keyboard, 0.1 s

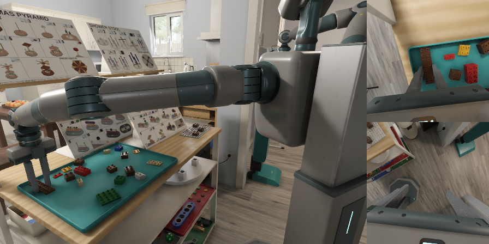R 581 153 1256, 0 100 0, 91 0 42, 128. L -523 439 651, 0 100 0, 51 0 86, 31. Base. Camera 458, 0 30 95, 100 1 0

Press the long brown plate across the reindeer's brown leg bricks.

L> r6 w1 x31
